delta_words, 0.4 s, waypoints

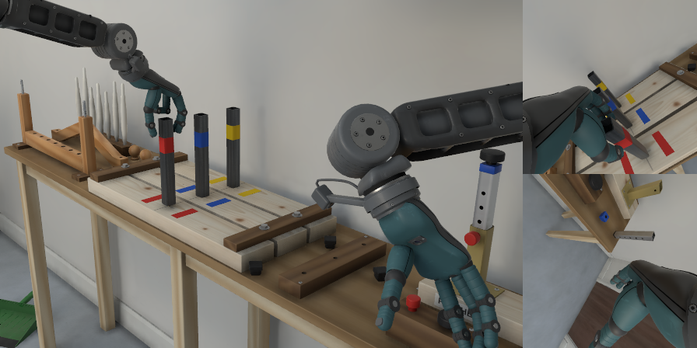R 184 368 553, -10 64 -77, 88 41 22, 96, tips 15 -12 123, 21 106 124, 4 106 125, -13 107 122. L -208 344 1293, 0 100 -2, -73 -1 -68, 44, tips 15 -17 125, 24 -76 126, 6 -76 125, -10 -40 66. Base. Camera 565, 0 33 94, 100 -1 0

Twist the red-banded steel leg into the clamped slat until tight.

R right 0t500500500i500500500 L left 2 near 4 ccw 42 tipleft 1 close 1t500499500i500499500m500500500r500500500 B500500500
